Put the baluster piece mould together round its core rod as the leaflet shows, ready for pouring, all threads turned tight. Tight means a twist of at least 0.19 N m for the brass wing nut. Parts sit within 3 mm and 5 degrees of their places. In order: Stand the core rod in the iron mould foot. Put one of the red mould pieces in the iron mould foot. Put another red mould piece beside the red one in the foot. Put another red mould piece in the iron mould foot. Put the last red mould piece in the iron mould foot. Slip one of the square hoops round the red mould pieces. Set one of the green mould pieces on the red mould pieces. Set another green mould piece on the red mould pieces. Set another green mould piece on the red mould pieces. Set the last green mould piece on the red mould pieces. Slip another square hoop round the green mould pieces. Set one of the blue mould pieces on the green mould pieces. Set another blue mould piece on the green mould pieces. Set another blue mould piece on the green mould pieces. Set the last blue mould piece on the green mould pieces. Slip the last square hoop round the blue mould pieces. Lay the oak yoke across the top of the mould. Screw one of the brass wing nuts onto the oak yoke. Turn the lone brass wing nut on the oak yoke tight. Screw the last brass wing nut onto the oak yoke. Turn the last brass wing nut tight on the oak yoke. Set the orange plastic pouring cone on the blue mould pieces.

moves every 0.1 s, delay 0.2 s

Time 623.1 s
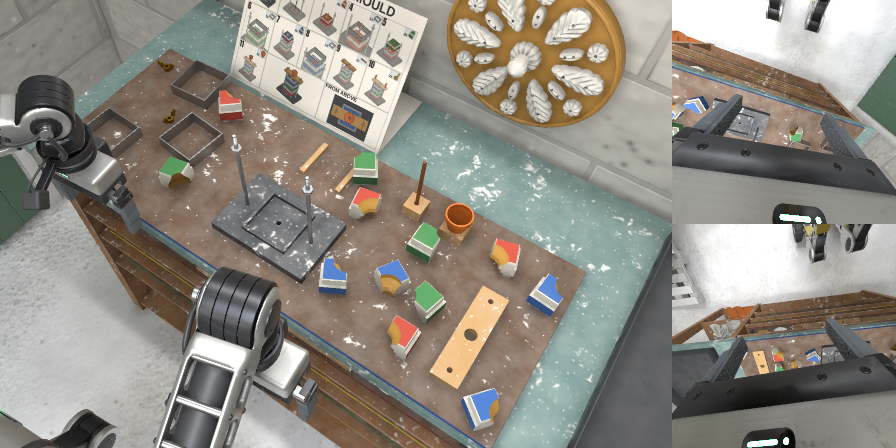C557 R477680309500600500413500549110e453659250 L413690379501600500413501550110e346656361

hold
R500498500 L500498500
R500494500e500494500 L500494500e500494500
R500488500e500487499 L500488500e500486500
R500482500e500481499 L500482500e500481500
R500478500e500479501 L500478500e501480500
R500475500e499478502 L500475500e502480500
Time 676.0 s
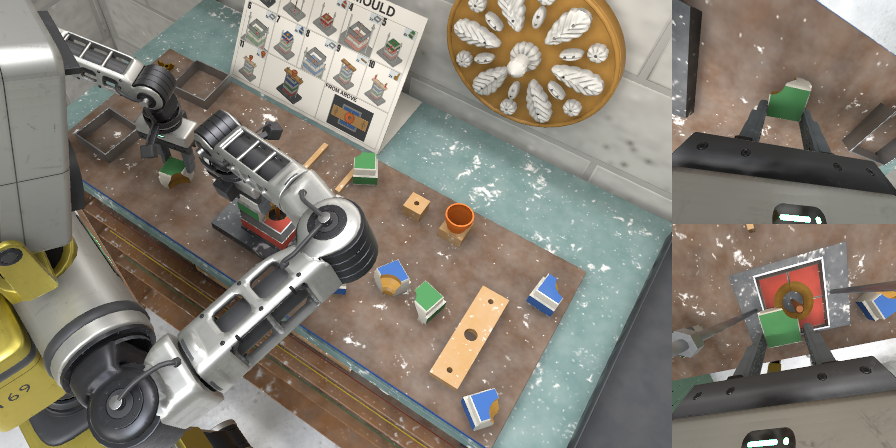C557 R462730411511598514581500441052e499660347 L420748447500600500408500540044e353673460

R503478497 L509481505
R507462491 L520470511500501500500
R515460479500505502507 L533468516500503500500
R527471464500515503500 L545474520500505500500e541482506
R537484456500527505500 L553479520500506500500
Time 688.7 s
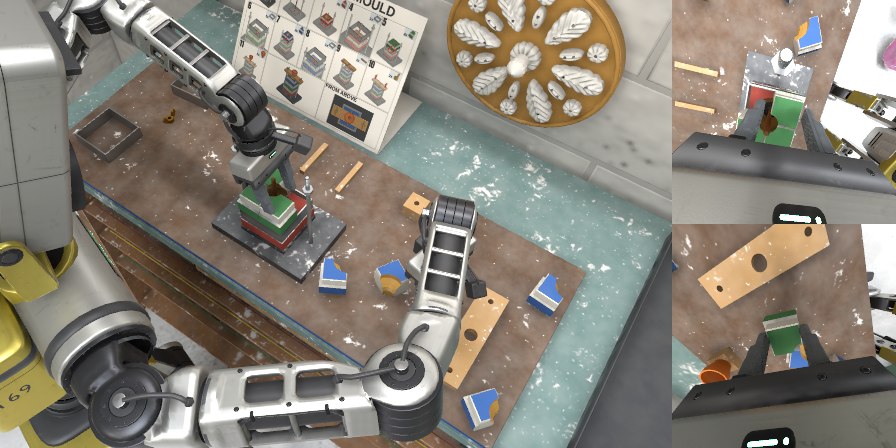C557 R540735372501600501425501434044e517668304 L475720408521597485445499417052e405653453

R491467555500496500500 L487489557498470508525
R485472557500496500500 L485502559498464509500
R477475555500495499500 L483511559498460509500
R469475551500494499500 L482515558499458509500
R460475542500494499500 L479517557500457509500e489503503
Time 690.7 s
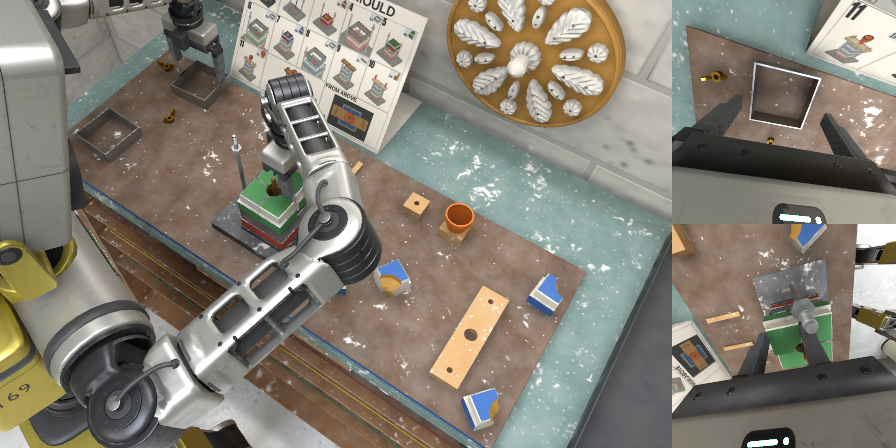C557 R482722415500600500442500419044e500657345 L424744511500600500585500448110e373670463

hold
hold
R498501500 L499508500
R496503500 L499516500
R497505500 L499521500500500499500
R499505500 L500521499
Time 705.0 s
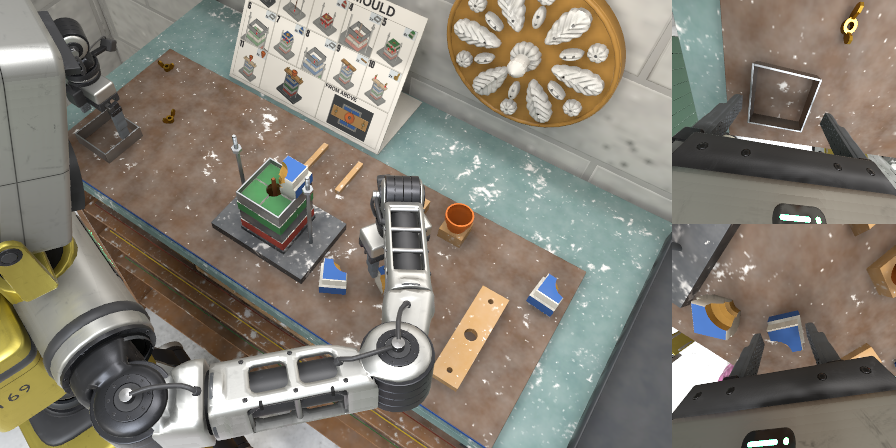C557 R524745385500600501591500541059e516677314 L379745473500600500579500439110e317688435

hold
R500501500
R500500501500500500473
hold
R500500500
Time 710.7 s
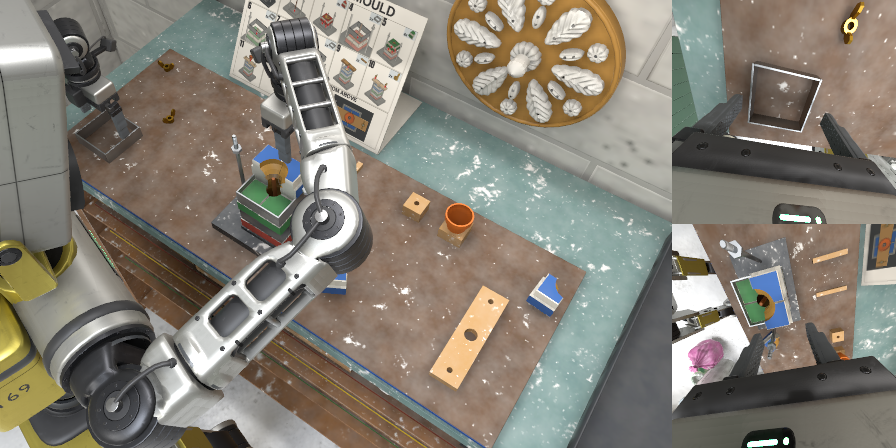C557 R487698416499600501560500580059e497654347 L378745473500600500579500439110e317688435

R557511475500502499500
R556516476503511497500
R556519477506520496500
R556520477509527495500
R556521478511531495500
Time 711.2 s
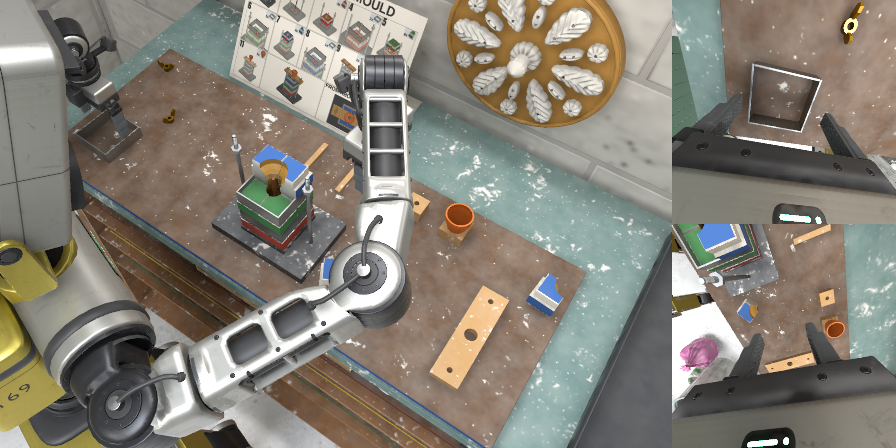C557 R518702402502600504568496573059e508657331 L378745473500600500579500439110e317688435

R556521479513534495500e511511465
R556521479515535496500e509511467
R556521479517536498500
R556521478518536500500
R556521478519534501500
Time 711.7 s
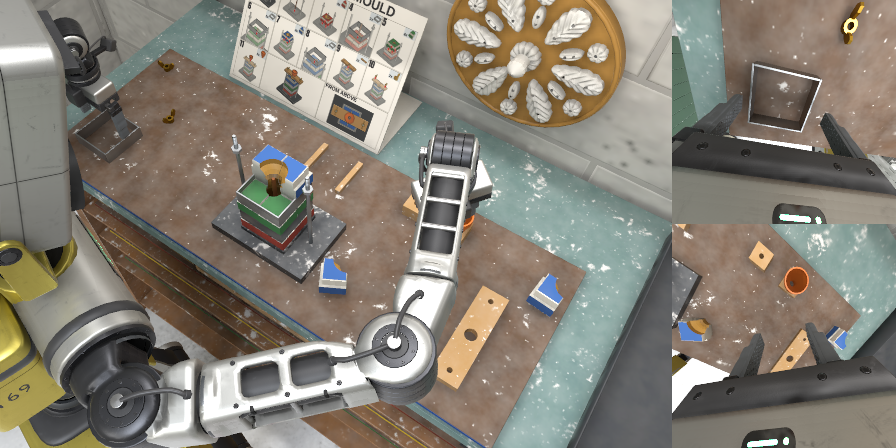C557 R550714389518596522596479516059e515664311 L378745473500600500579500439110e317688435

R556520479520532502500
R556520479519530503500
R555522479518527503500
R547527482515520502500
R536532486511513502500
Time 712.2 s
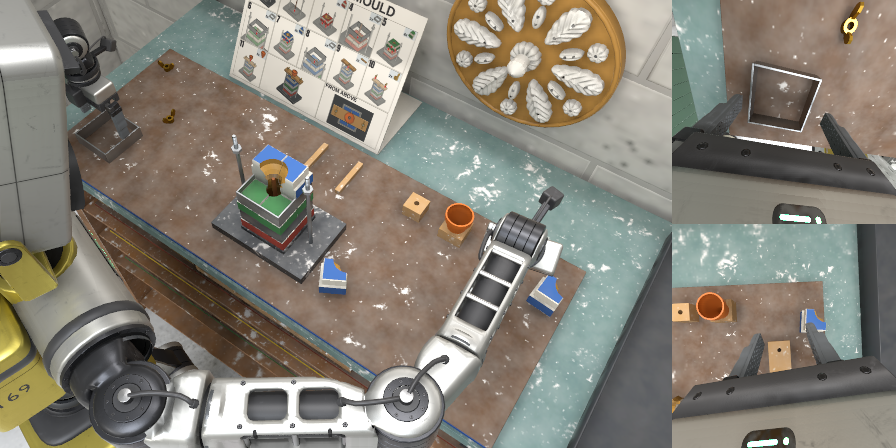C557 R581725377533586539586489450059e517675300 L378745473500600500579500439110e317688435

R521527493507507501500
R509518498503503500500
R502508500
R500503501
hold
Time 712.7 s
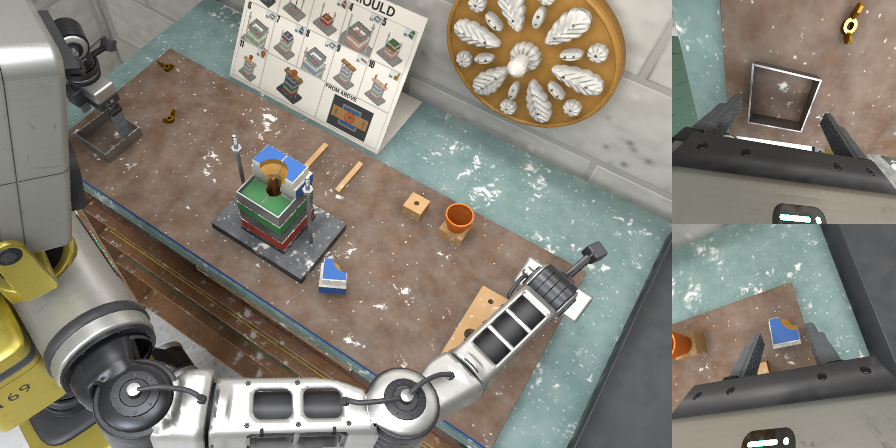C557 R594739371538581544575500434059e517685303 L378745473500600500579500439110e317688435

hold
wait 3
R500499501
hold
hold
hold
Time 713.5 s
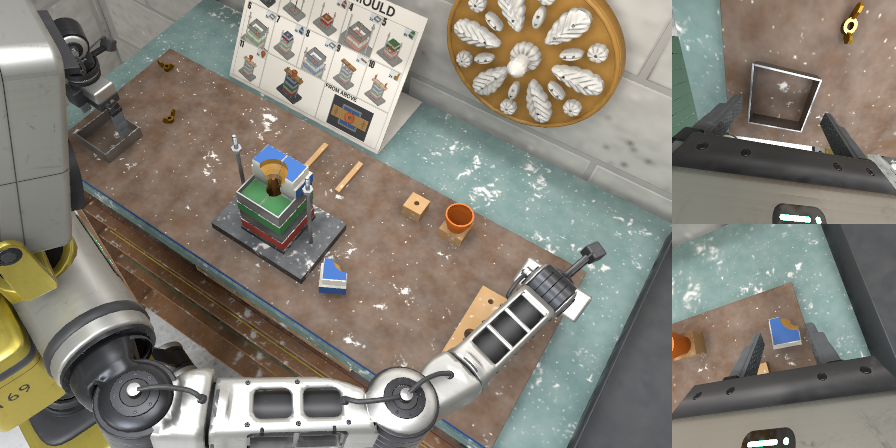C557 R594739372539581545576500434059e517685303 L378745473500600500579500439110e317688435

R500506501
R500513501
R500516501501500501500
R500516501
R500512500
R500508499
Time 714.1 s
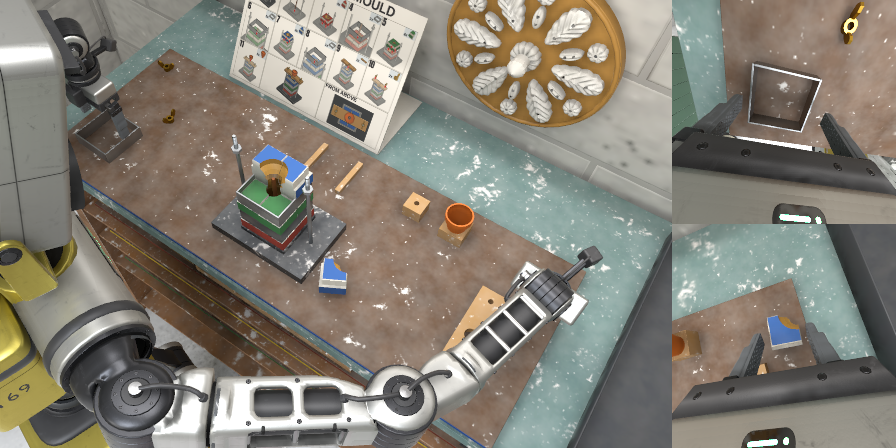C557 R594743372538581545575501434059e516687304 L378745473500600500579500439110e317688435

R500503500
hold
hold
R500500500500500500473
hold
hold
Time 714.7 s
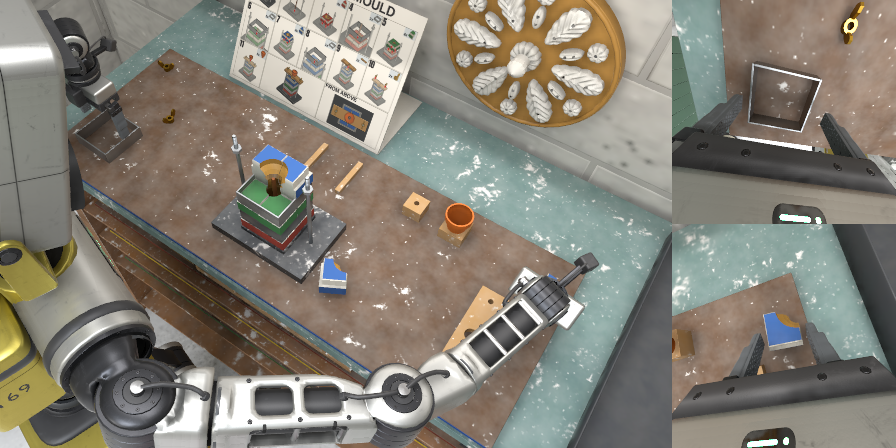C557 R594747372538581545575501434059e516689306 L378745473500600500579500439110e317688435

hold
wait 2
R498494500
R495486499
R485474496
R472467494
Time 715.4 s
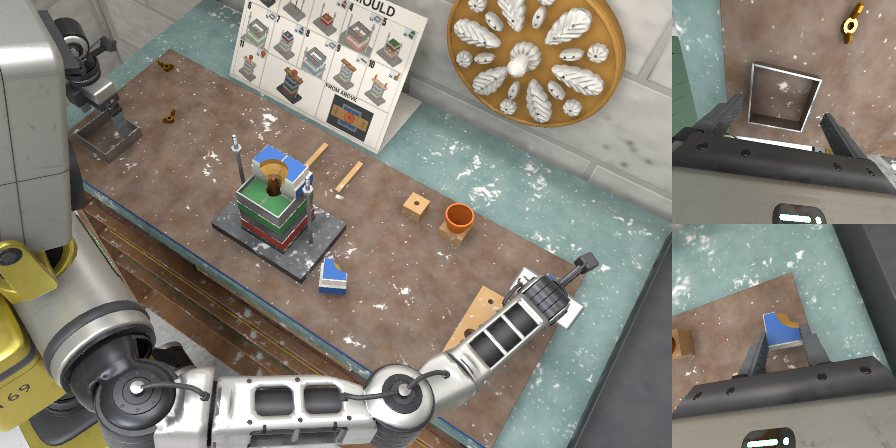C557 R594746372538581545575501434044e516689305 L379745473500600500579500439110e317688435

R460469492500500500500
R450477491e495479457
R443481491e493484461
R440481493
R439481495
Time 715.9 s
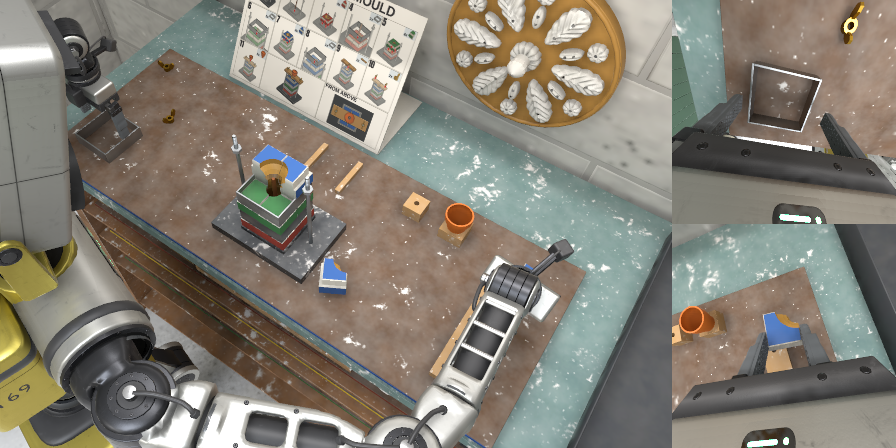C557 R577732369539580545575500434044e515678285 L378745473500600500579500439110e317688435

R438481498
R438480501
R438480503
R438481506e501491504
R439481509500499500500e504487512
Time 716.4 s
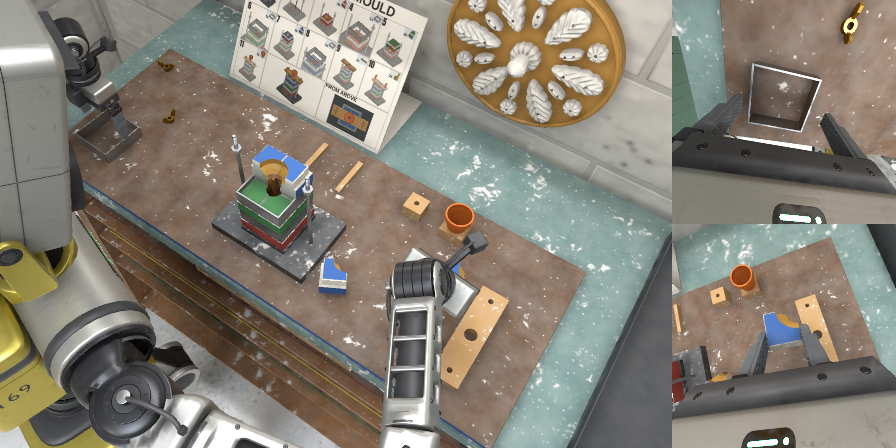C557 R543721367538581545575501434044e510674271 L378745473500600500579500439110e317688435

R440480513499498500500
R440481517499498501500
R441481521500498500500
R443480525500497500500
R445480530500497500500e503475562
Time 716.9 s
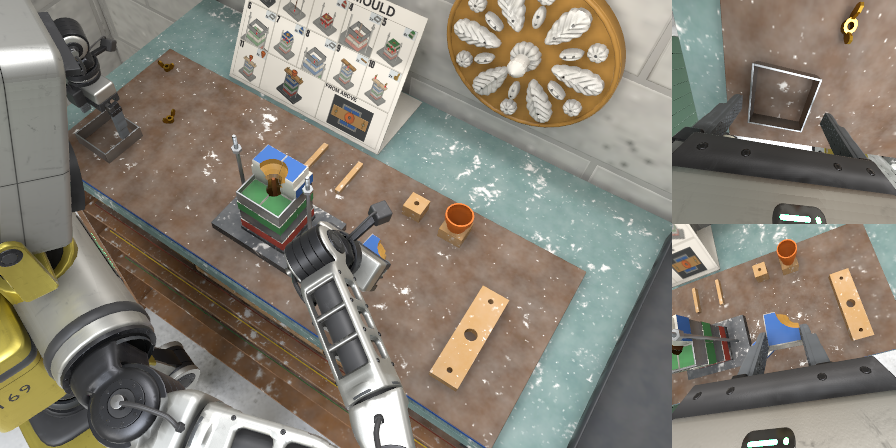C557 R510711373537581545577501436044e513668280 L378745473500600500579500439110e317689435

R447481533500498500500e494471568
R450482537500498500500
R453483541500497500500
R457491544
R460503546500498500500
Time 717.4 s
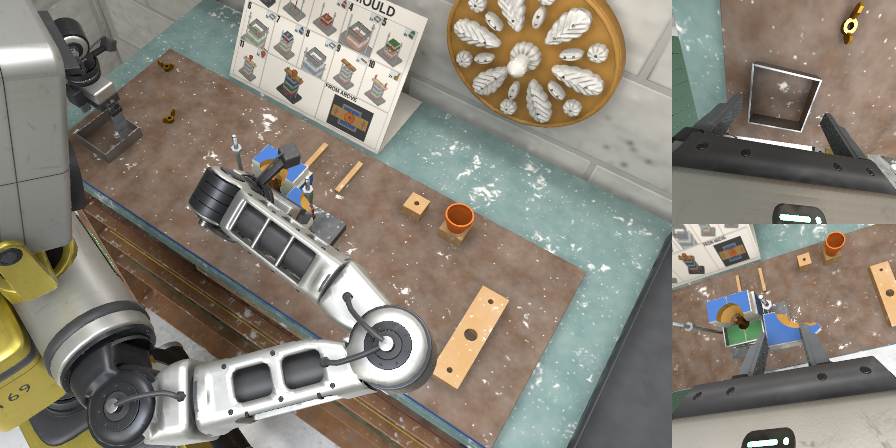C557 R480700390536581546579500439044e513655315 L378745473500600500579500439110e317688435

R470517537
R483528523e488510526
R493527511501499501500
R498518504
R500509501
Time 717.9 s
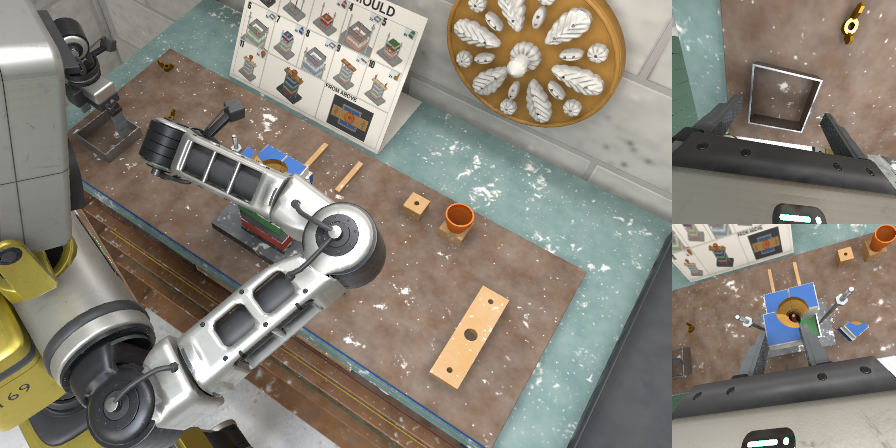C557 R462705410535581547581499441044e501654342 L378745473500600500579500439110e317689435

hold
hold
hold
hold
hold
R500500499
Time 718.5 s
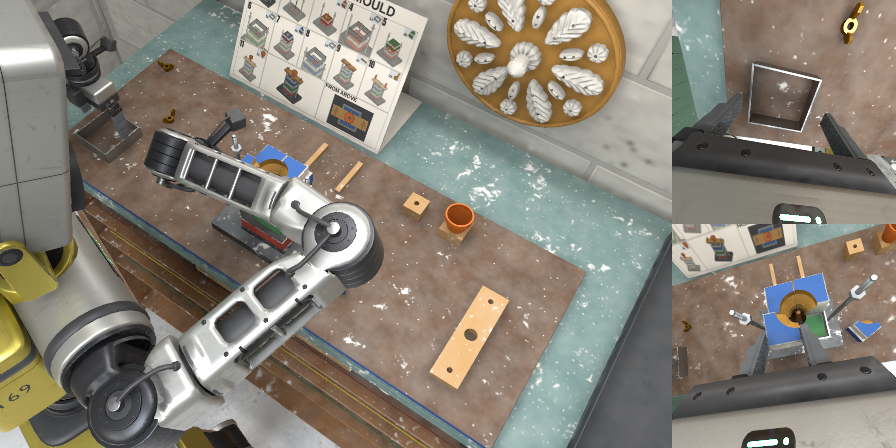C557 R461710411534581548581500442044e501657344 L378745473500600500579500439110e317689435

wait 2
R501500500
R503501501501500499500
R504502501501501499500
R503504501
R501505501
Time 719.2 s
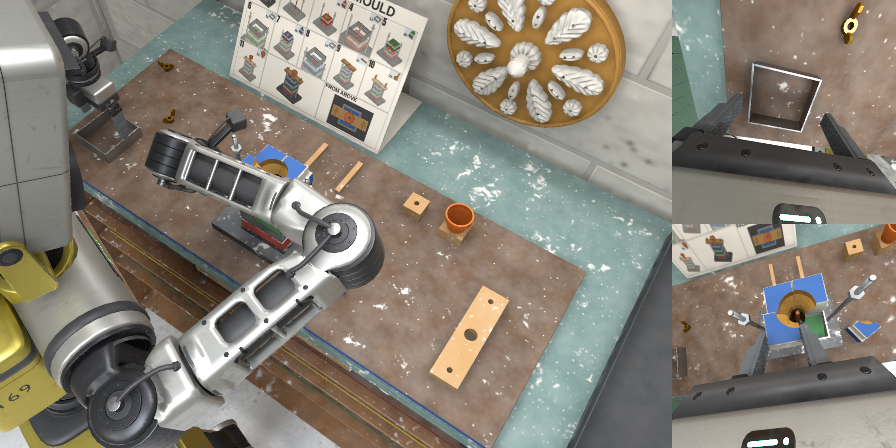C557 R462710411534581548581500442044e501657343 L378745473500600500579500439110e317689435

R500506500
R499507500
R499506500
R499505500
hold
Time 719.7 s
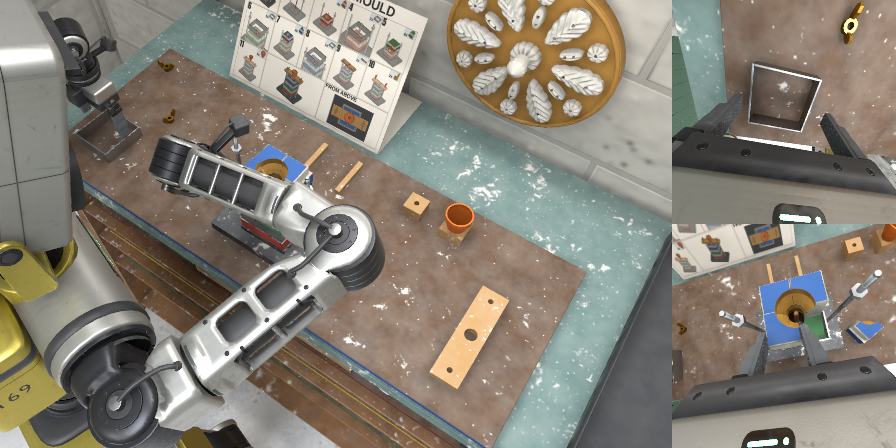C557 R462713412535581548581500441044e501658344 L378745473500600500579500439110e317689435

hold
hold
R501501500500500500510
R501501500500500500507
R500500500
hold
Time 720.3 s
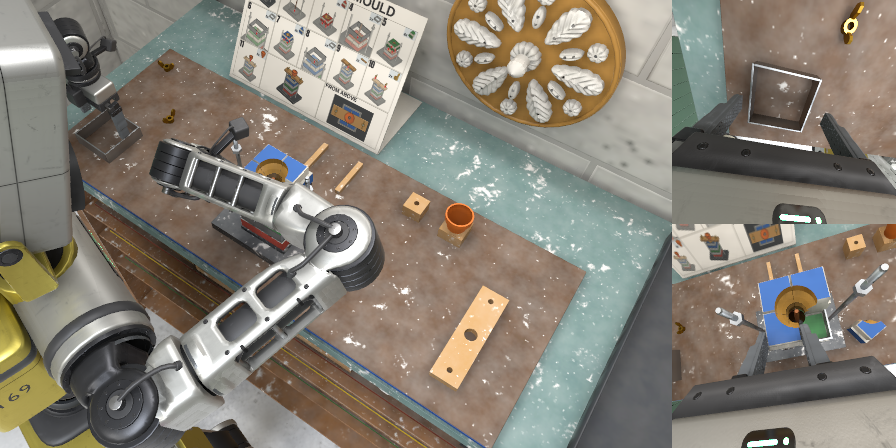C557 R462714412535580548581500441054e501659344 L378745473500600500579500439110e317689435

R500499500
R500494499
R500487497500501501500
R502475488499503503500
R505468476498507507507
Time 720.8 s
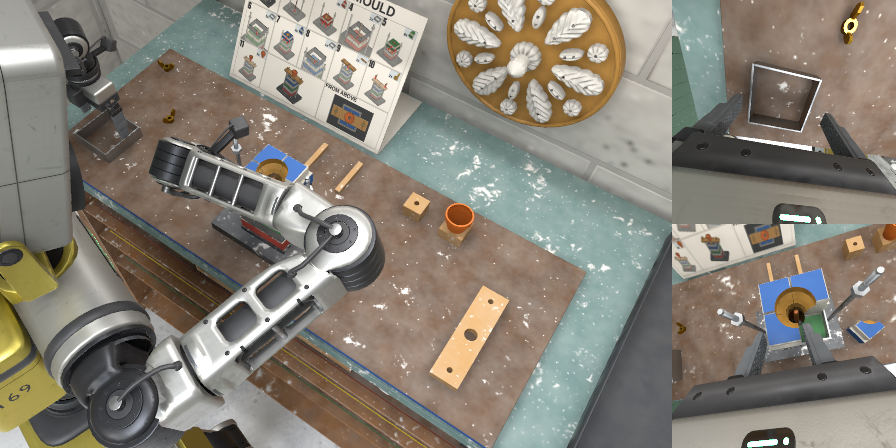C557 R462713411535581548581500441051e501659344 L378745473500600500579500439110e317689435

R510480462496516514500
R517499454494524520500e522506463
R523515458492529522500e522516463
R526525466491531522500e519524466
R532530475489532520500e515525470
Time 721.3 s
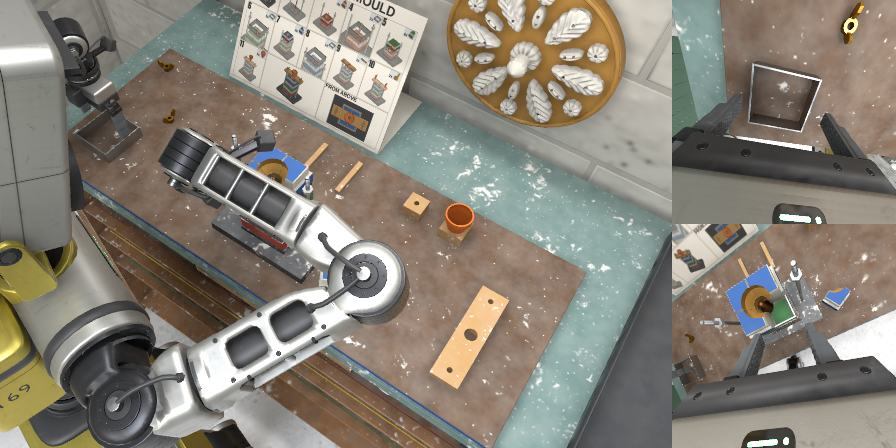C557 R468704394525591534559513420058e508656331 L378745473500600500579500439110e317689435

R537533482488531517500
R540537491489527513500
R540541498490522510500
R532544501493516506500
R522544502496509503500
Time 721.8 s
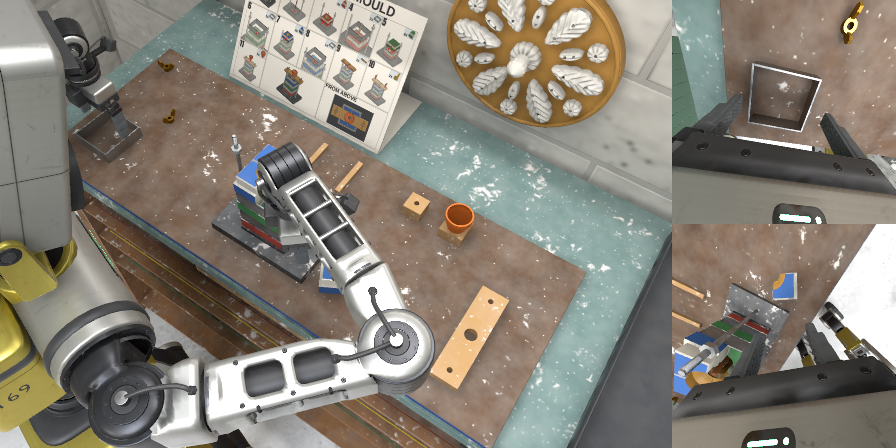C557 R487722383505600506503506400058e516669315 L378745473500600500579500439110e317688435

R512533502498504501500
R505519502
R501508501
hold
hold
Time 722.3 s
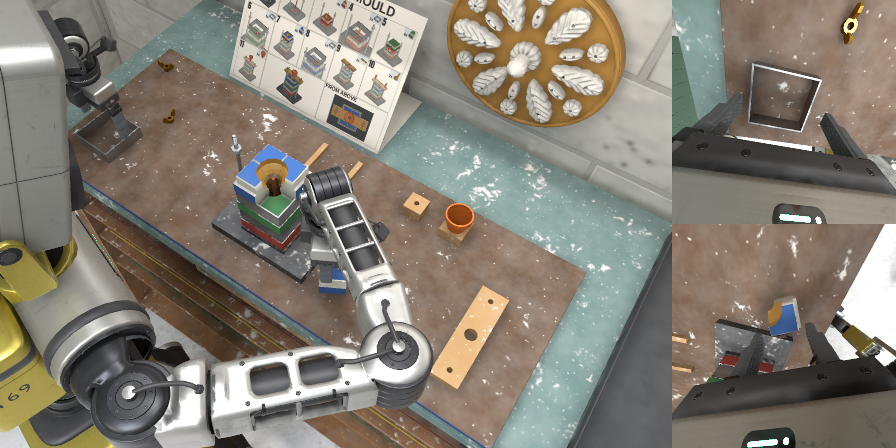C557 R496740384500600500490500401058e516680315 L378745473500600500579500439110e317688435

hold
R500507500501500500500
R500514500
R499513500
R500509501
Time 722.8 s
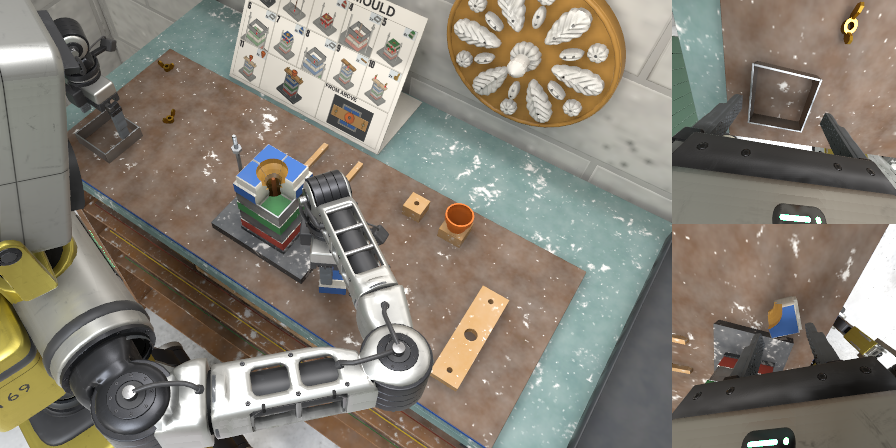C557 R496742384500600501490501401058e516680315 L378745473500600500579500439110e317688435

hold
R500501500
R499500500500500501474
hold
hold
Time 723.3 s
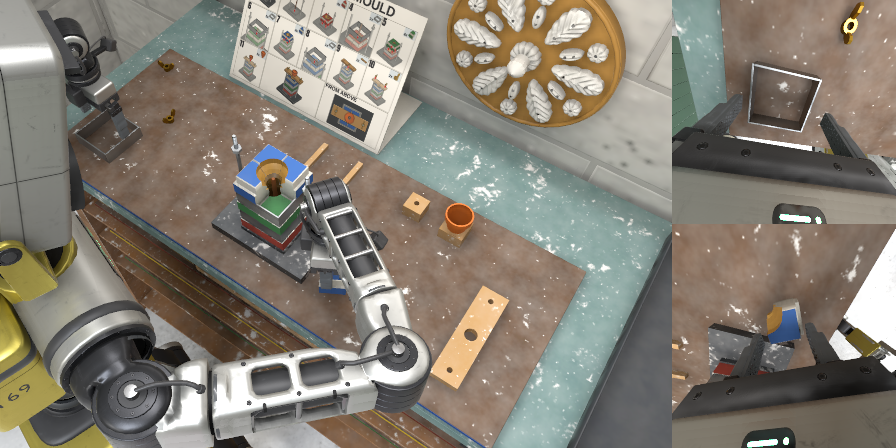C557 R496745384500600501490501401057e516683315 L378745473500600500579500439110e317688435

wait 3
R499493499
R497484499500499500500
R490468497500496499500
R482453494500491499500
R472447493500483500500e499471503
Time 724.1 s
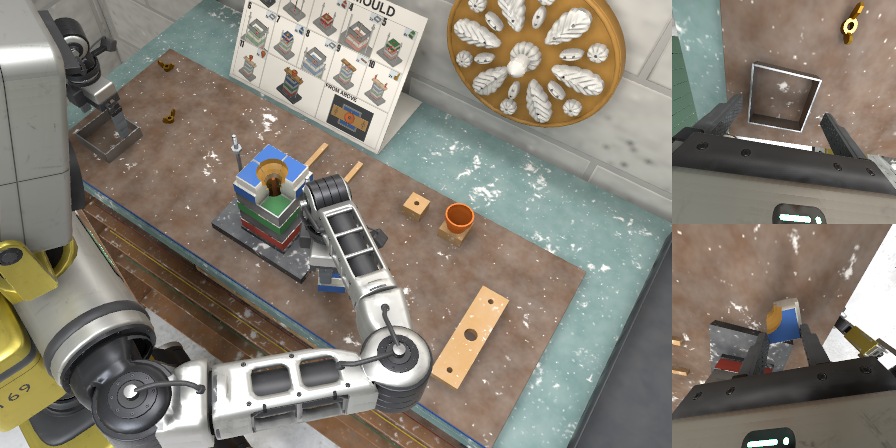C557 R495742384499600501490501400044e516681315 L379745473500600500579500439110e317688435

R464448496500475500500
R463449505499465500500
R466450516499458500500
R473457533500456500500
R482470545500459500500
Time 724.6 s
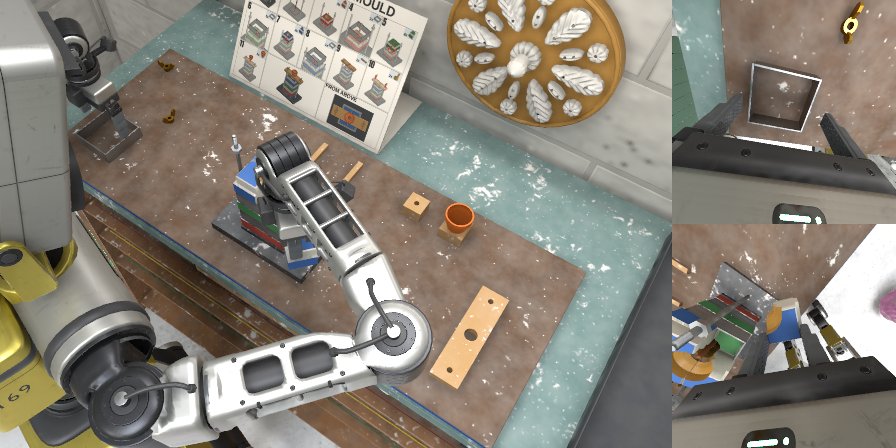C557 R479715383500600501530501405044e514667320 L378745473500600500579500439110e317688435

R491493541500471500500
R497513529500484500500
R501518515501493500500
R501514505501498500500
hold
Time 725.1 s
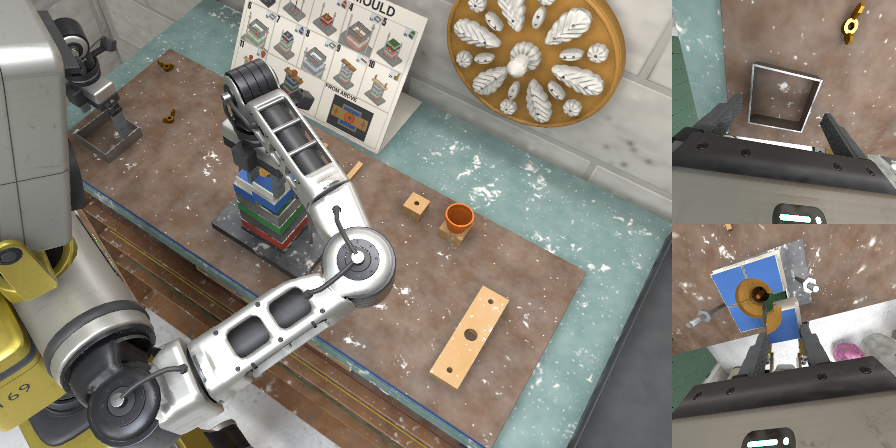C557 R471705402500600499580500440044e505663340 L378745473500600500579500439110e317688435

R501502500
hold
hold
R499501502 L498508501
R499503505500501500500 L496516501501499500500
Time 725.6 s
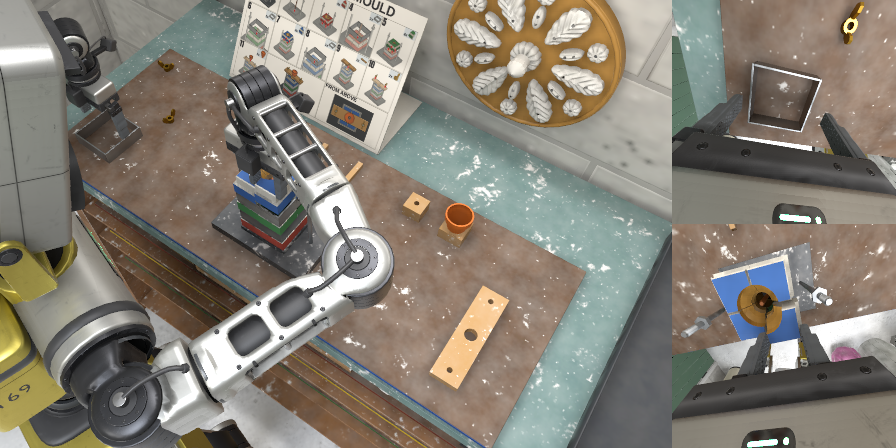C557 R471708403500600500581500442044e505665340 L378745473500600500579500439110e317688435

R499505504 L497521501
R500505501 L499521500
R500506499 L500516500e502492504
R500506499 L500510500e502491504
L500505500
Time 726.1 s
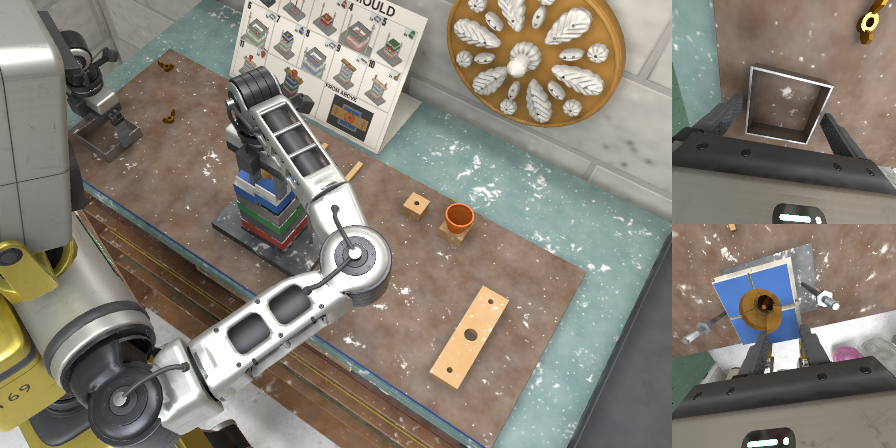C557 R471710404500600500581500441044e505666341 L377753473500600501580500439110e317688435

R500501500
hold
L500500500500500500476
hold
hold
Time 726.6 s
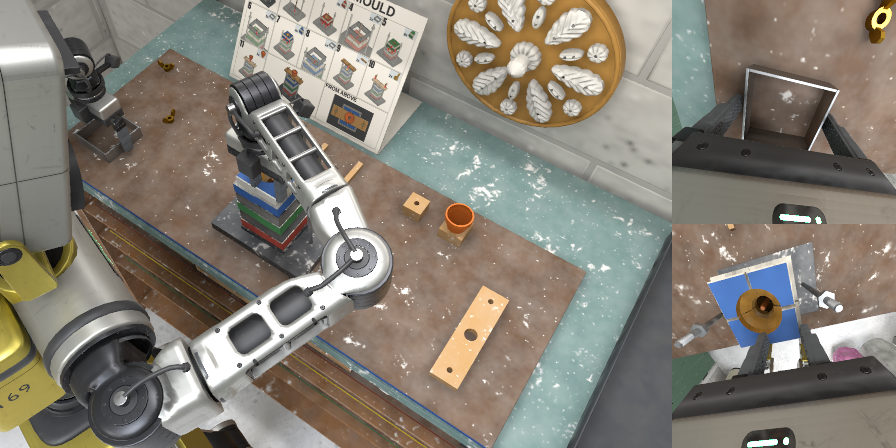C557 R471712404500600500581500441044e505666341 L377756473500600501580500439110e317685436

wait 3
R500500500500500500510
R500500500500500500507
hold
hold
R500496500 L501496499
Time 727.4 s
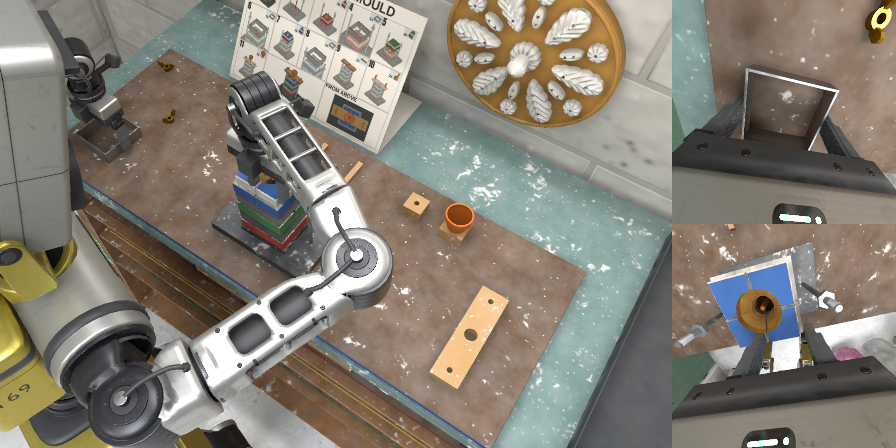C557 R471712404500600500581500441054e505666341 L377756473500600501580500439097e317685436

R501490499 L502490499
R508485489 L508478495
R519484474 L517462489
R531492462500500500517 L528455483
R539508456 L538457477
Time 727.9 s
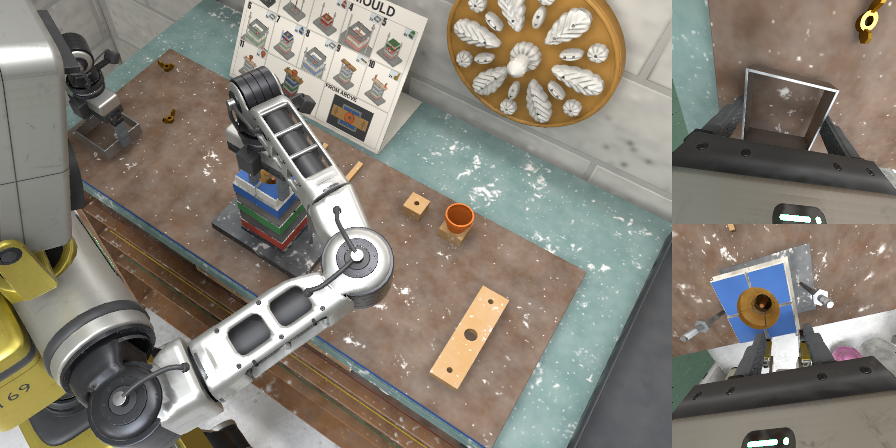C557 R472708402500600500581500441051e506665339 L379751472500600501580500439097e317685436

R543519456 L544460474
R546522459 L545462472
R548522463 L545463472
R551523466 L545463472
R553523469 L545463473500500500500e547466523
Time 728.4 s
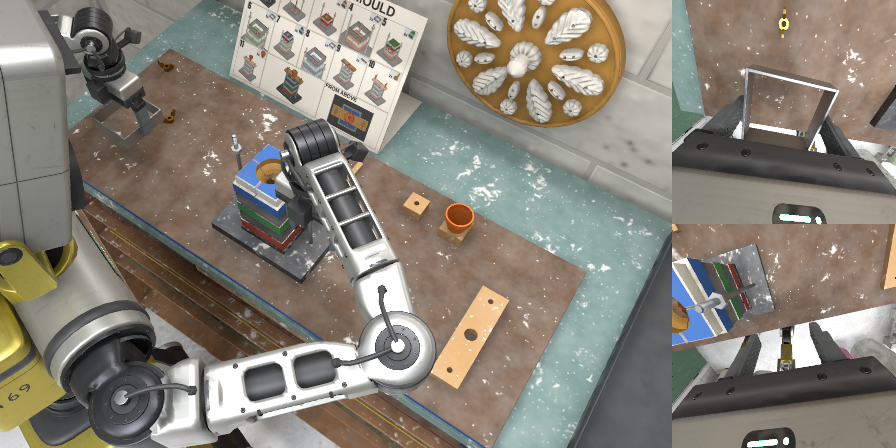C557 R493712380500600501581501441068e516670312 L399728460500600501580501439097e328678448

R555523473 L546462473
R557522477500499500500 L546462473501499500500
R559522480 L546463472
R560523484 L547466472501499500500
R560523488500499499500e501503505 L549471470
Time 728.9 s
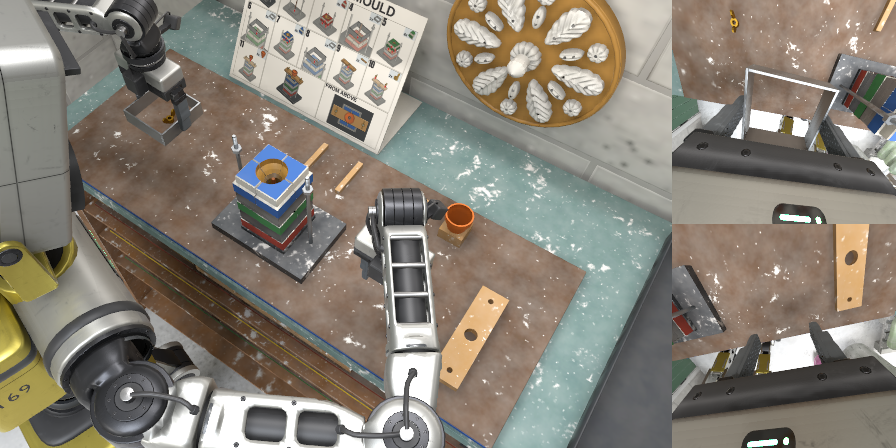C557 R523725363499600500581501442068e516677291 L424707444499600502580502440097e355660459

R556527491e501505511 L552481469501500499500
R548533495 L554491468501500499500
R533533498 L554502467501499500500
R517524500 L553512467501499500500e558492477
R506513501 L543521474
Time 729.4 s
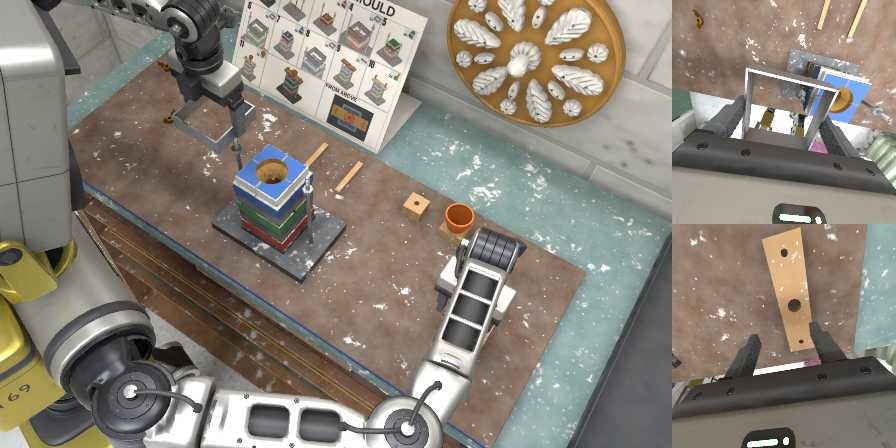C557 R554740356499600500582501442068e517681294 L452693426499600504581503441097e388644455

R501505501 L527529484501500499500
L514529493
R499500502 L505521498
L501510500
L500503500
